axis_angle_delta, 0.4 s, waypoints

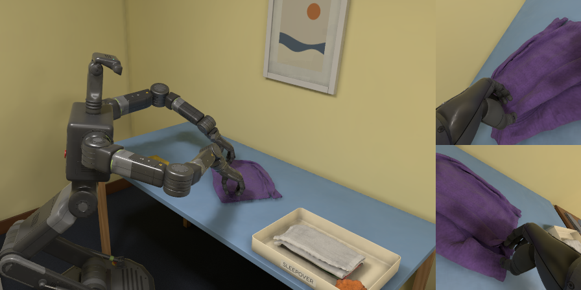R 596 -147 819, -1 0 -100, 100 -6 -1, 26, tips 15 26 124, 21 67 125, 4 67 125, -12 68 122, -28 69 109. L 636 129 823, -6 0 -100, -100 5 6, 26, tips 15 -26 125, 21 -67 125, 4 -68 125, -12 -67 122, -28 -70 109. Base. Camera 125 -1656 1721, 24 89 -40, 97 -24 3

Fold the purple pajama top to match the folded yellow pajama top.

right position: 3.8 -0.1 1.2; rotation: -0.06 -1.00 0.03 17.6; gripper: 2.6; thumb: 0.0 0.0 0.0; index: 0.0 0.0 0.0; ring: 0.0 0.0 0.0; little: 0.0 0.0 0.1
left position: 3.0 -0.1 2.1; rotation: -0.09 -1.00 0.00 13.5; gripper: 2.6; thumb: 0.0 0.1 0.0; index: 0.0 0.0 0.0; middle: 0.0 0.0 0.0; ring: 0.0 0.1 0.0; little: 0.0 0.0 0.0
base: 0.0 0.0 0.0
